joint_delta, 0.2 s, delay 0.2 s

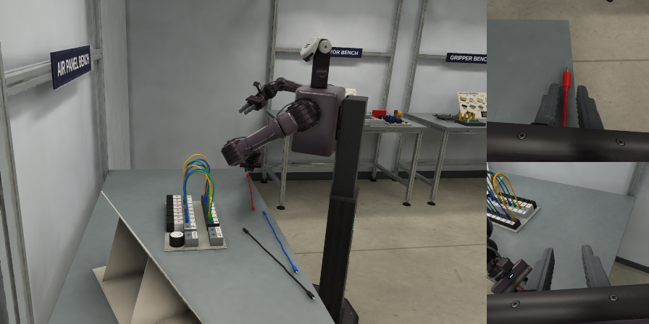R joints 108 95 -99 108 -46 41 -115, 498 -309 346, 44 76 -47, 87 -50 0, 33. L joints 56 13 -93 93 -24 -31 -110, 415 -211 55, 30 -67 -68, -92 -40 0, 21. Torso joints 773. Base. Camera -245 1761 742, 32 -90 -30, -94 -35 5

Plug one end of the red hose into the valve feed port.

R500500500501500500500500 L485452482418534523477500 B500500500
